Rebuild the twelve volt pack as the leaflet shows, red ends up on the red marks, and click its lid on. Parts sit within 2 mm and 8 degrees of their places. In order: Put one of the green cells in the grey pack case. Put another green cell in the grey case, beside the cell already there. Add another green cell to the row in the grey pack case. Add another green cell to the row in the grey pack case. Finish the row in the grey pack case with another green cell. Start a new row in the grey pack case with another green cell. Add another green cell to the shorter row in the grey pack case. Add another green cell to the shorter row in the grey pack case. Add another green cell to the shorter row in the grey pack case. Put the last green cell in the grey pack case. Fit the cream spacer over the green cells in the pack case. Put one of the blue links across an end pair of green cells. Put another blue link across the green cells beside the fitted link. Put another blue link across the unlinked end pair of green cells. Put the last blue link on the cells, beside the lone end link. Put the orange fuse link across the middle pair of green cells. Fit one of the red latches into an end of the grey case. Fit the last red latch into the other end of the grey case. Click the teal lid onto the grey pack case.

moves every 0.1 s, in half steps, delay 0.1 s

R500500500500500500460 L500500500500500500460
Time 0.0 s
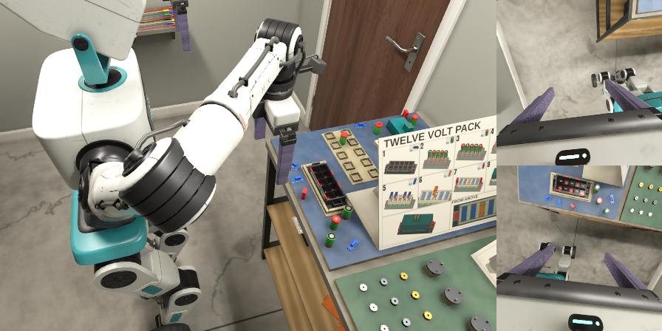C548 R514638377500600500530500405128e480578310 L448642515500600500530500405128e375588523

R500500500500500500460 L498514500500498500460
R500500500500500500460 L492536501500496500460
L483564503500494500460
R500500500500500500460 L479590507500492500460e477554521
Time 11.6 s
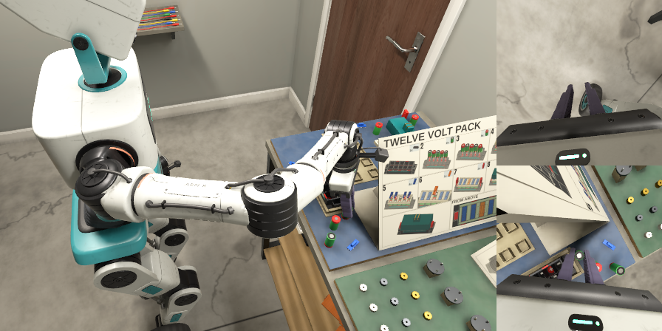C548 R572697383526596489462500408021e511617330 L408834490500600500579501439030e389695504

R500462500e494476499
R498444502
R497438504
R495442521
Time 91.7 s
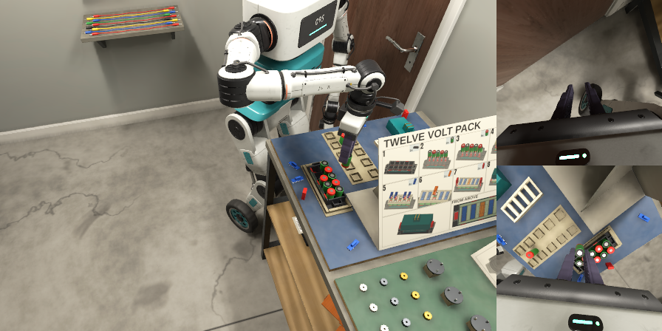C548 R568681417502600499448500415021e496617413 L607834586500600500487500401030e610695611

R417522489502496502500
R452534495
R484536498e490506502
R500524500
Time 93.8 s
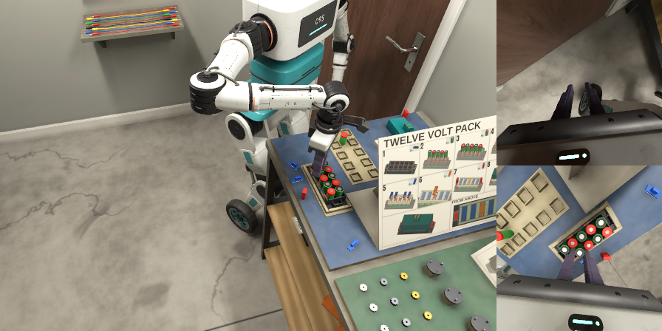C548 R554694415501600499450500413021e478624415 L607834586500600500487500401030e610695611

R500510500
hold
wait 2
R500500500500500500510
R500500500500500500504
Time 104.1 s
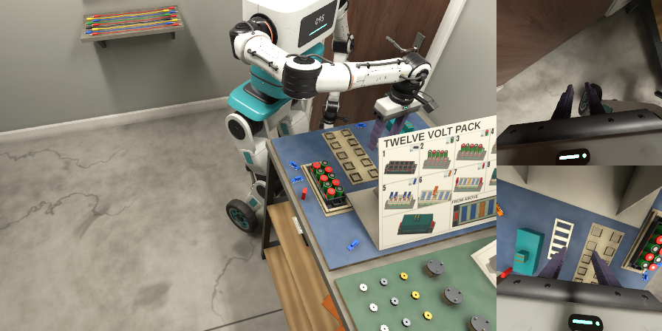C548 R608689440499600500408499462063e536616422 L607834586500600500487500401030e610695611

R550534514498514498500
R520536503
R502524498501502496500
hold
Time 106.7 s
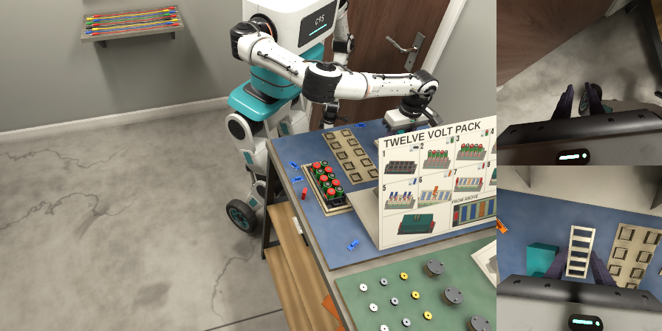C548 R620704444500600499404500473052e547625428 L607834586500600500487500401030e610695611

R500456500e500472502
R500440500
R498434500
R491432495
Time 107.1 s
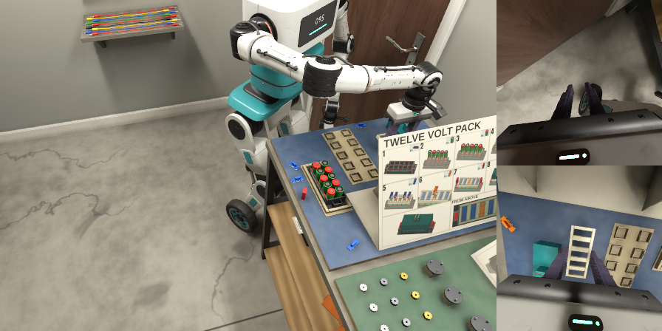C548 R620696444500600499404500473052e547620428 L607834586500600500487500401030e609695611

R478436486502500502500
R444458467
R413486448e414486452
R398500438e399492450
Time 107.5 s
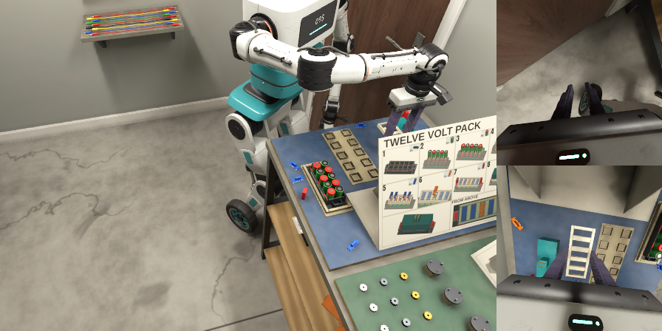C548 R614683440500600500404500473052e540615425 L607834586500600500487500401030e609695611

R394506437e392504455
R394508437e392506465
R394508437502502502500
R396506437
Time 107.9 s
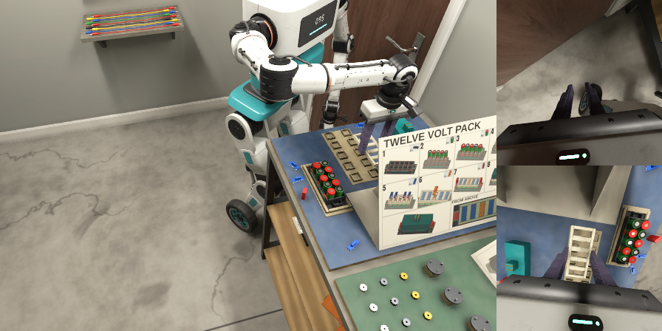C548 R591684427501600500404501473052e516614415 L607834586500600500487500401030e610695611

R398506438
R404510442
R417512451
R442518467
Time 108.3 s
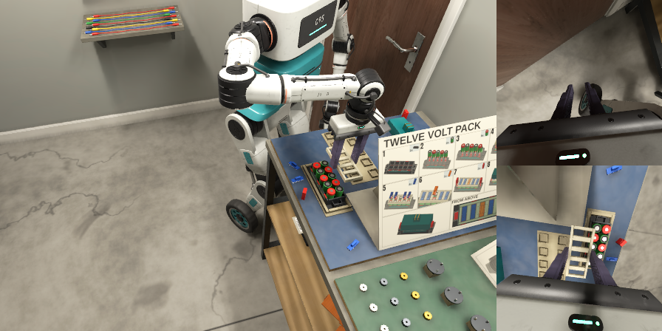C548 R569686414501600501403501474052e493619413 L607834586500600500487500401030e610695611

R469522481e471504504
R487514492
R496504497
hold
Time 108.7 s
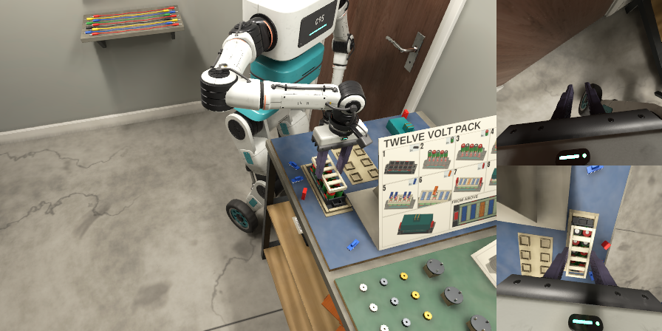C548 R560689410500600501404500474052e485620414 L607834586500600500487500401030e610695611

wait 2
R502502498
R502504498
R500506500502500500500
R500508500
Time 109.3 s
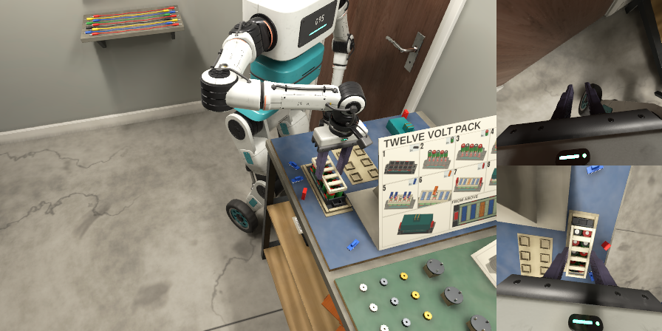C548 R560690409500600501403500474052e486620414 L607834586500600500487500401030e610695611

R500510500
R500510500
R500508500
R500508500
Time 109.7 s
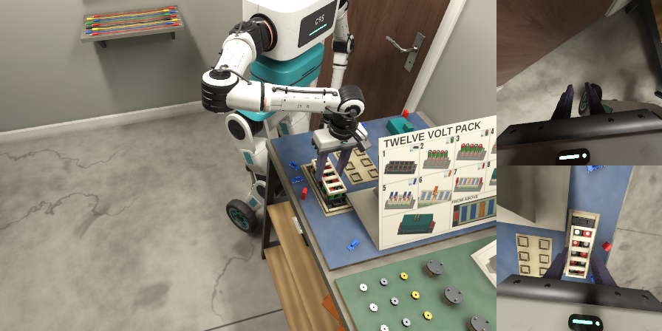C548 R560692409500600502404500474052e486621414 L607834586500600500487500401030e610695611

hold
hold
hold
R500502500500500500510
R500502500500500500505
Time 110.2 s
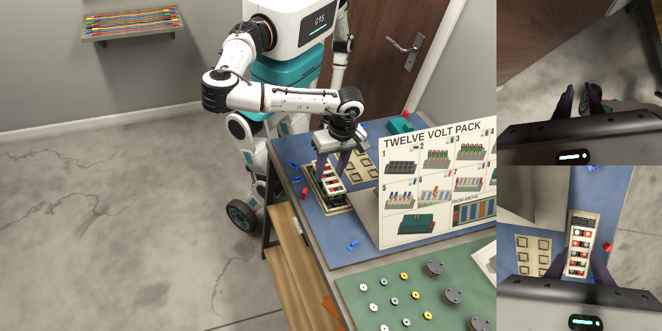C548 R560693409500600501403500474052e486621414 L607834586500600500487500401030e610695611

hold
hold
R500500500
hold
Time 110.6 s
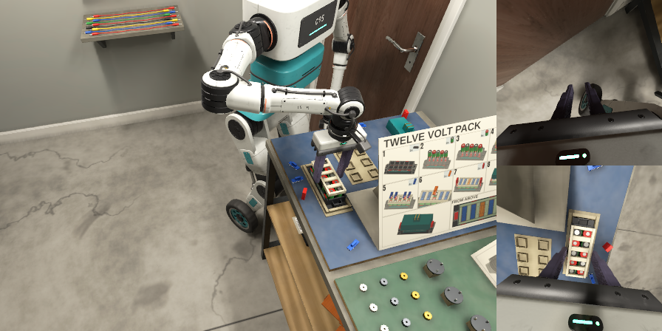C548 R560693409500600501403500474057e486622414 L607834586500600500487500401030e610695611

hold
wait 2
R500482500500496500500
R498466502500488500500
R489466504502468500500
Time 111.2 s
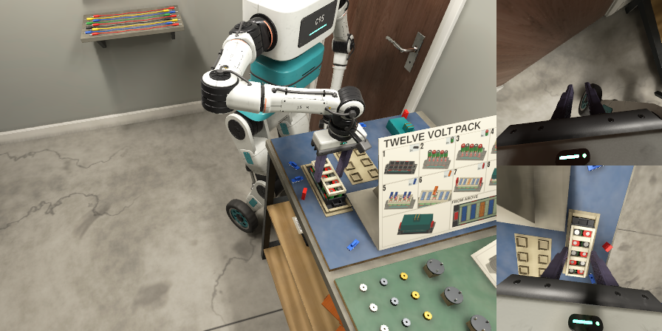C548 R560692409500600501404500473057e486621414 L607834586500600500487500401030e610695611

R481474507504448501460
R474484508504436503500
R472494510504432503500
R470500510503430505500e483498503
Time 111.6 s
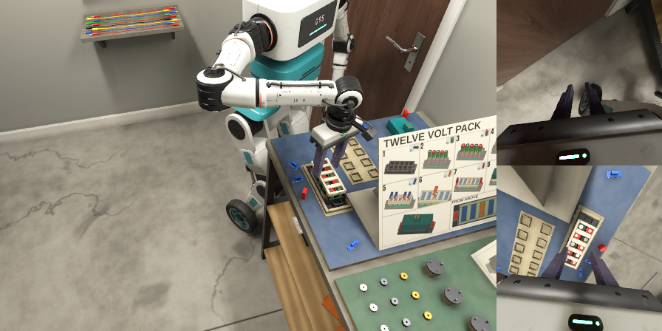C548 R557686411499600503419500442057e483621415 L607834586500600500487500401030e610695611

R470502510501428504500
R472504510501428504500
R472504510501430504500
R472504508501430504500
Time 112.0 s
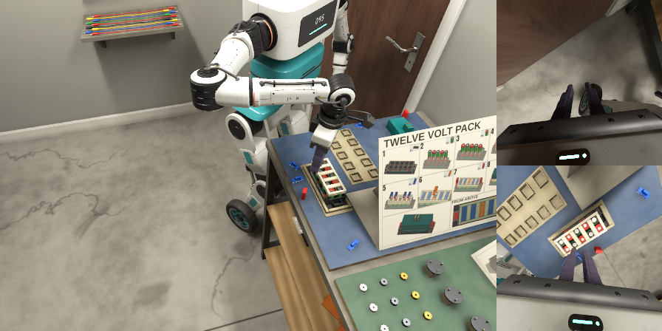C548 R550686413494600502460500408017e479621415 L607834586500600500487500401030e609695611

R472504508501430504500
R472504508499436504500
R470504508499444504500
R475504506500458502500
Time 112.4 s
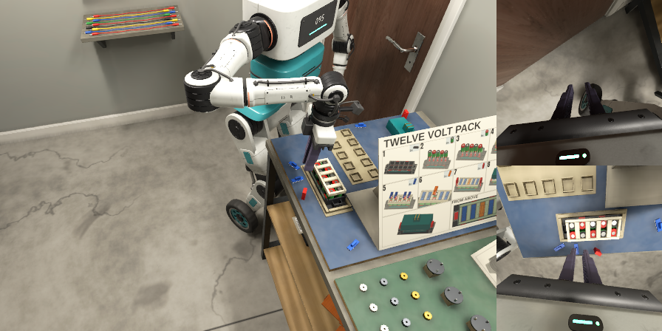C548 R544687415491600499511500401017e475623417 L607834586500600500487500401030e609695611

R483504505500474502500
R491502503500486502500
hold
hold
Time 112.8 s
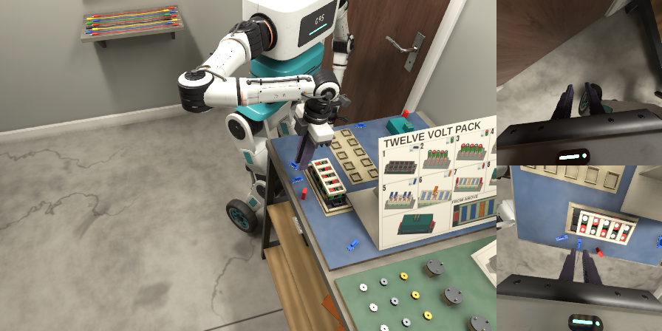C548 R540687416490599496533500406017e472624418 L607834586500600500487500401030e609695611

R498520500500502500500e496498501
R496538501500504500500
R496548499
R498552500
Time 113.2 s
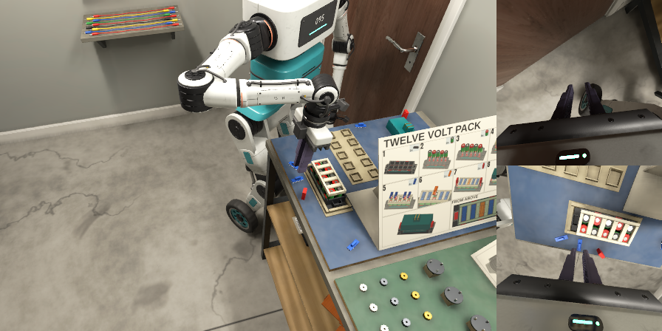C548 R540691416490599497532500405017e472624418 L607834586500600500487500401030e609695611

R500548500
R502538500
R500522500
hold
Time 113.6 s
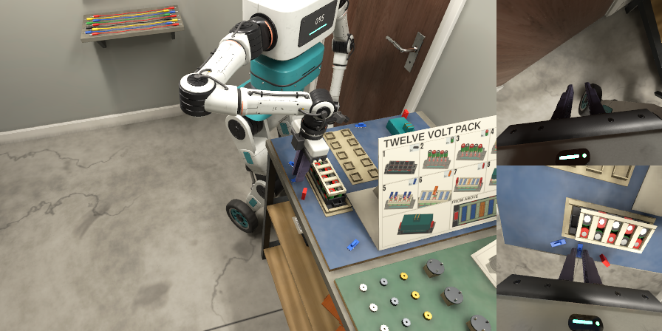C548 R540702416490599497532500405017e472627417 L607834586500600500487500401030e609695611

hold
R500498500500500500483
hold
hold
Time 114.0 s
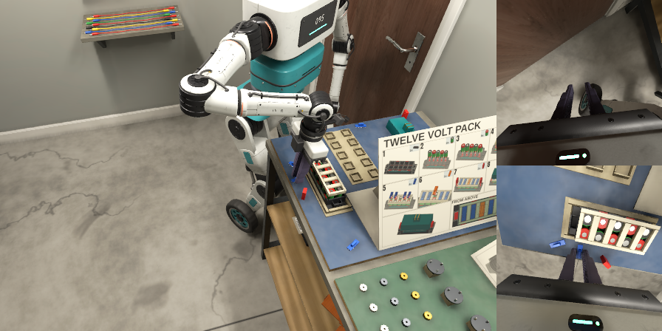C548 R540702416490599497532500405011e472627418 L607834586500600500487500401030e609695611

hold
hold
hold
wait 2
R500480500
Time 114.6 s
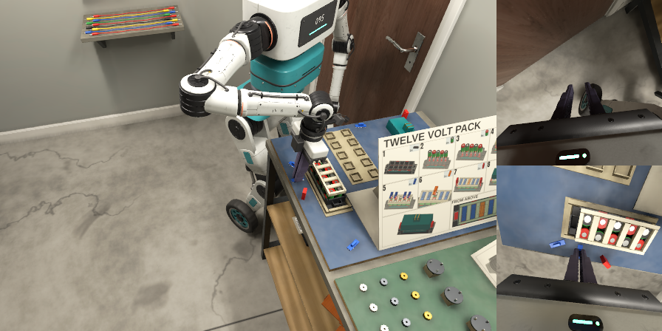C548 R540702416490599497532500405005e472627418 L607834586500600500487500401030e609695611

R500460500
R502444500
R504436503
R515436504
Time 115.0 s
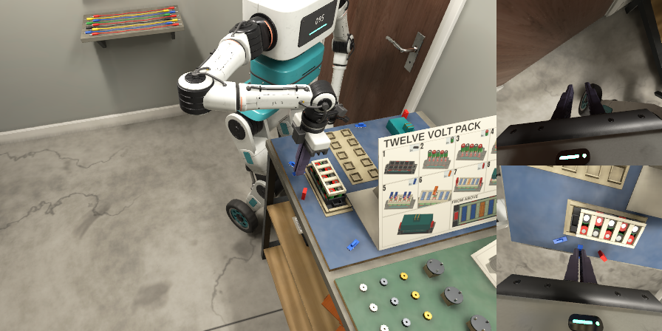C548 R540693416490599497532500405005e471625418 L607834586500600500487500401030e609695611

R531446511500504500500e536472491
R556474519500508500500
R571500523500508500500
R561514522500506500500
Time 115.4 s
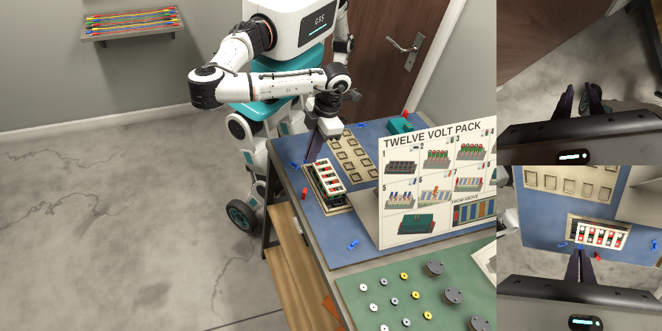C548 R549684419490599497528500404005e478620416 L607834586500600500487500401030e610695611

R542514515
R519508507
hold
hold
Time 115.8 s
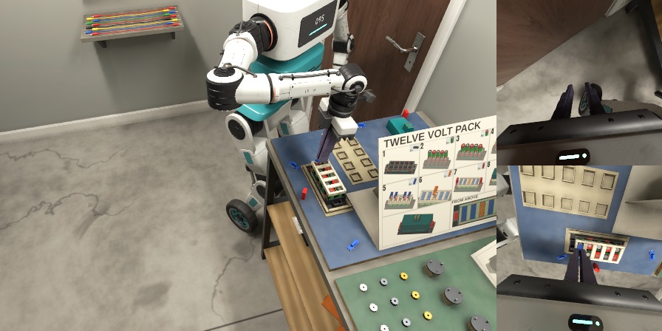C548 R556686422490599497526500404005e489619414 L607834586500600500487500401030e610695611

R500500500
hold
R500502500
R500504498502502500500
R500506498
R500508500
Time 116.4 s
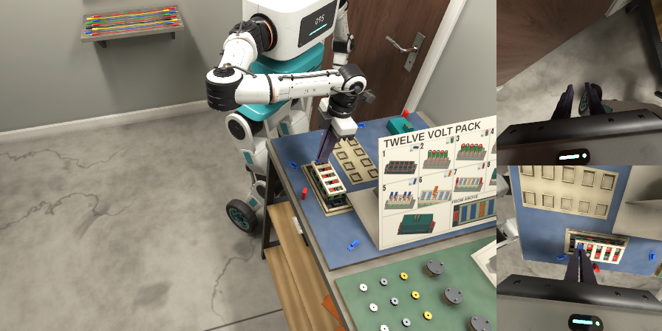C548 R557687421490599497526500403005e489620414 L607834586500600500487500401030e610695611

R500508500
R500508500
R500508500
R500508500
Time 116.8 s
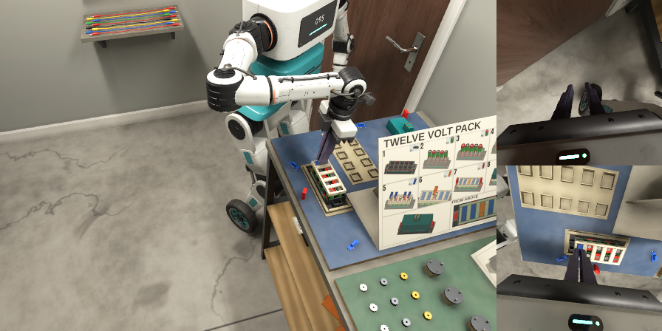C548 R557689421490599498526500403005e489620414 L607834586500600500487500401030e610695611

hold
R500502500
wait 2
R500500500500500500510
R500500500500500500506
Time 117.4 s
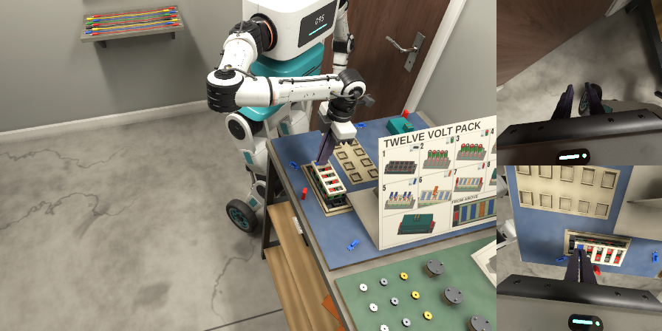C548 R557690421490599498526500403005e489621413 L607834586500600500487500401030e610695611

hold
hold
hold
hold
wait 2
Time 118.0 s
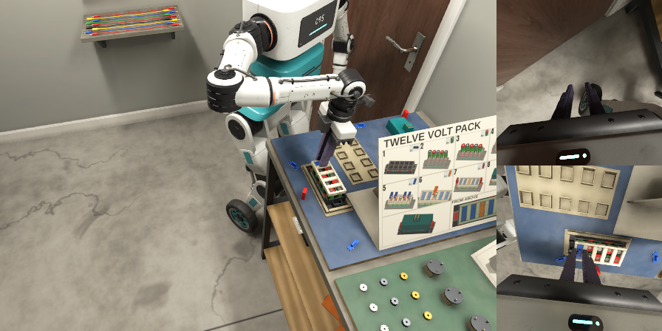C548 R557690421490599498526500403015e489621413 L607834586500600500487500401030e610695611

hold
hold
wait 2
R502480502
R508462511
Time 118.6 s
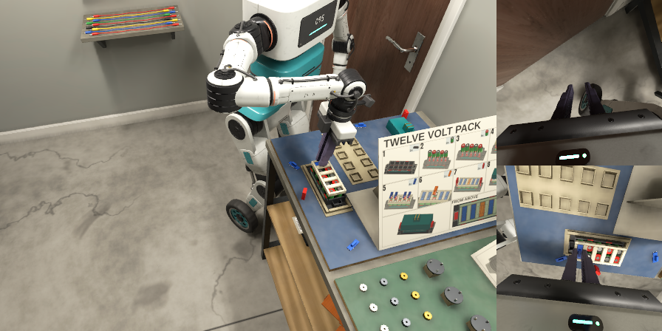C548 R557689421490599498526501403011e489621413 L607834586500600500487500401030e610695611

R528464539500502500500
R552478567500504498506e561474499
R565492587501506496500e577476502
R572502596501508496500e590482506
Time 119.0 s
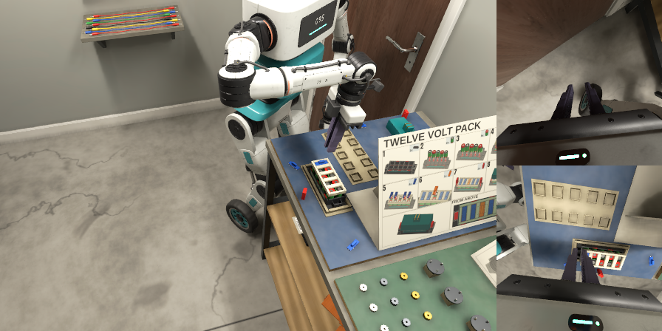C548 R565683431491600498523500403011e496617413 L607834586500600500487500401030e609695611

R574506597503510494500e595488513
R576506597503510494500e596490519
R574506599503510494500e599492528
R576506599501510492500e596494533
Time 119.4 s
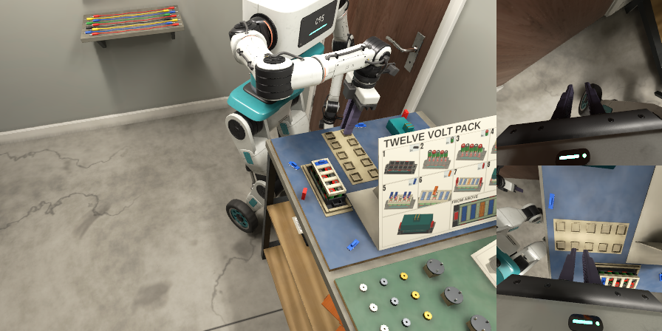C548 R581684452494600499517500401017e517613416 L607834586500600500487500401030e610695611

R576508597501508492500e595496541
R573512592501508494500e590498546
R561530578503508494500e574512542
R546548558503506494500e556522533
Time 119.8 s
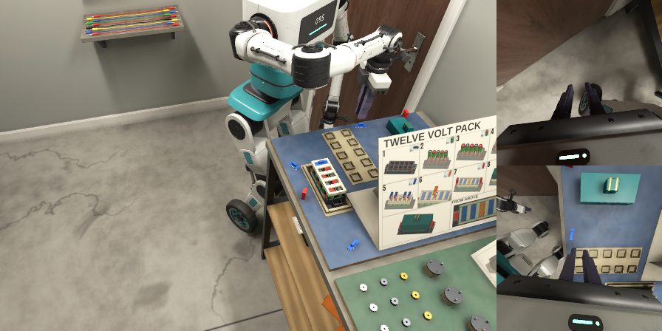C548 R597686473498600499510499401017e539612424 L607834586500600500487500401030e609695611

R526550530
R511540510501502496500
R502524502
hold
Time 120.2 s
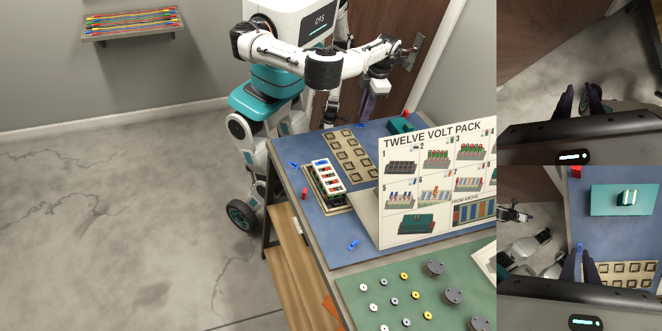C548 R602696479500600500507500400017e547617429 L607834586500600500487500401030e610695611

hold
hold
hold
R503514496500502500500
R503528496500502502500
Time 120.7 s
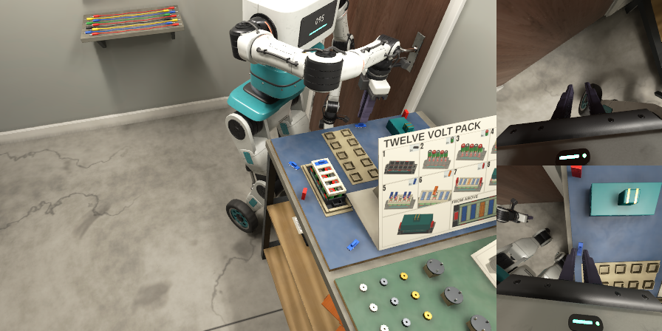C548 R602696479500600500507500400017e547617429 L607834586500600500487500401030e609695611

R502530498500502502500
R500526500
R500516500
hold
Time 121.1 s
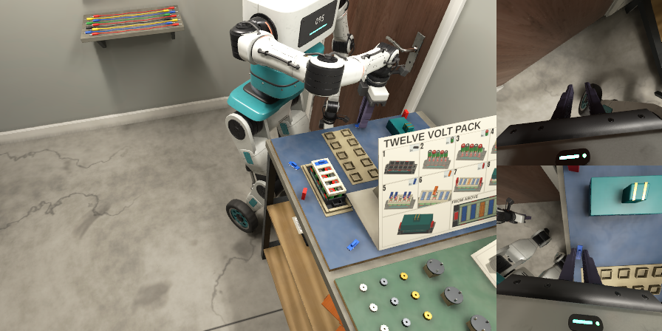C548 R602703478499600500506500400017e548620429 L607834586500600500487500401030e609695611

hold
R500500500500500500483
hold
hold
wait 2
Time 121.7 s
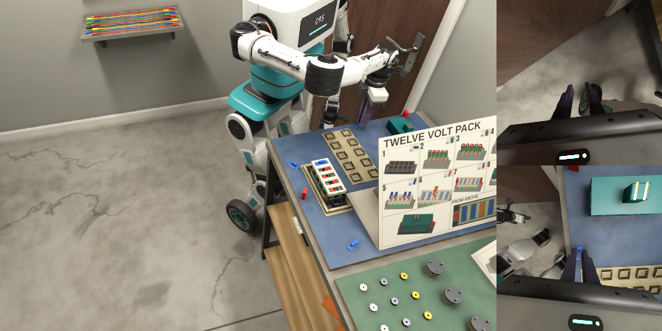C548 R603703478499600500506500400006e548621429 L607834586500600500487500401030e609695611

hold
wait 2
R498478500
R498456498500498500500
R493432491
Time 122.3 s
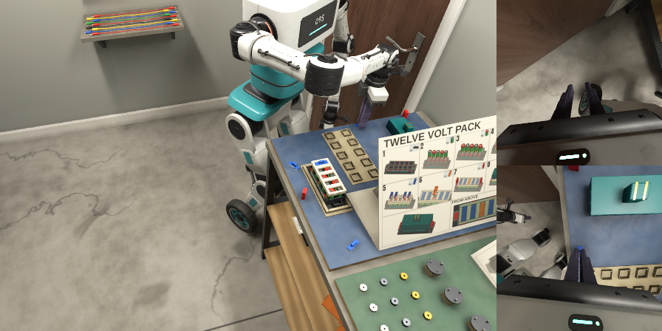C548 R602701478499600500506500400005e548620429 L607834586500600500487500401030e609695611

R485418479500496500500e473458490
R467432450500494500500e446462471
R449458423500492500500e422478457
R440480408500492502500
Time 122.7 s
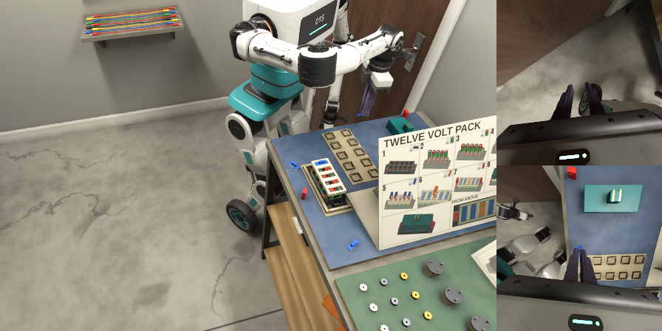C548 R599686473500600500509500400006e541612425 L607834586500600500487500401030e609695611

R436494405500492502500
R434498403500490502500
R434498403500490502500
R434498403500492502500e402508481
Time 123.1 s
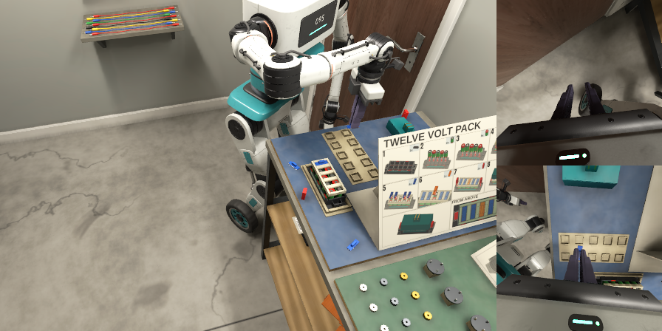C548 R585683453500600500516500401005e519614416 L607834586500600500487500401030e609695611

R434498403498492502500
R434498403498492500500
R436500405498492500500
R443504414500494502500
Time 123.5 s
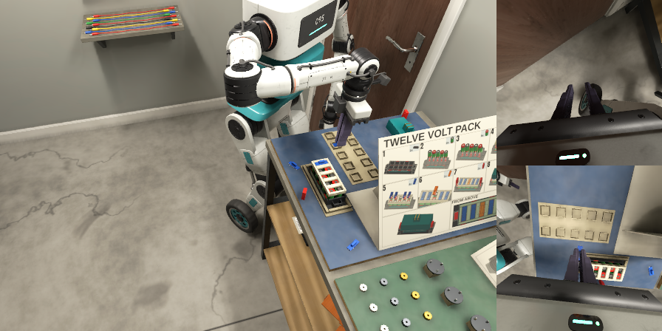C548 R570683432500600500522500402005e497617413 L607834586500600500487500401030e610695611

R451508426500496502500
R469518451498498502500
R485524477
R495518493
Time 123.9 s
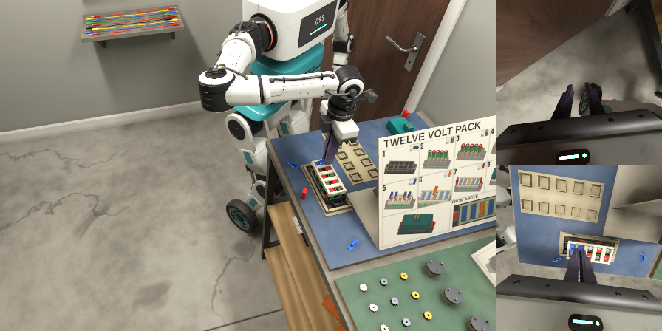C548 R559685416500600501526501403005e484621414 L607834586500600500487500401030e610695611

hold
hold
hold
R502500500
R502502500500498500500
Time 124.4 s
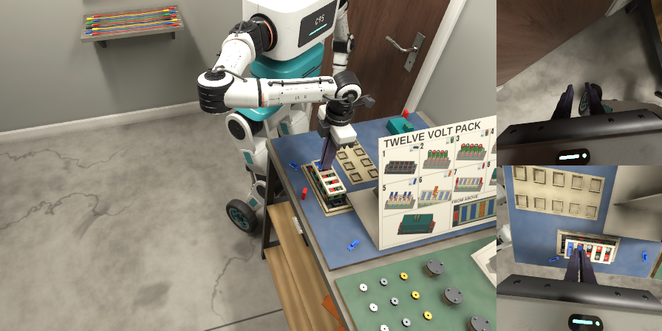C548 R558687415499600500526500403005e484622414 L607834586500600500487500401030e610695611

R502506500
R502508500
R500508500
R500508500
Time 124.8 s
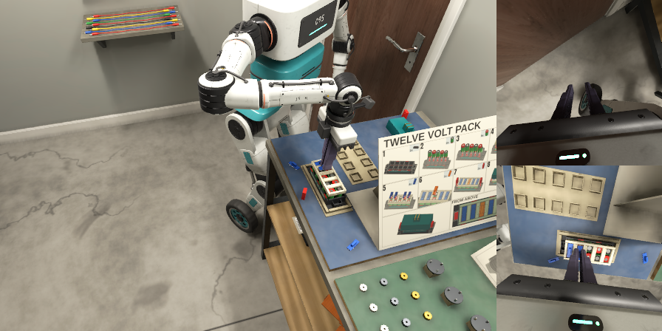C548 R559688415499600500526500404005e484622414 L607834586500600500487500401030e610695611

R500508500
R500508500
R500506500
hold
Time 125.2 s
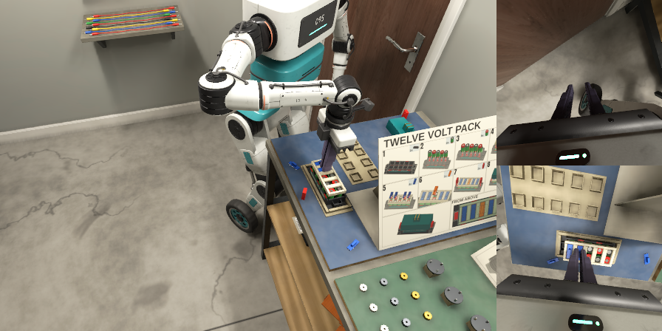C548 R559690415499600500526500404005e484623414 L607834586500600500487500401030e610695611

hold
R500500500500500500510
R500500500500500500506
hold
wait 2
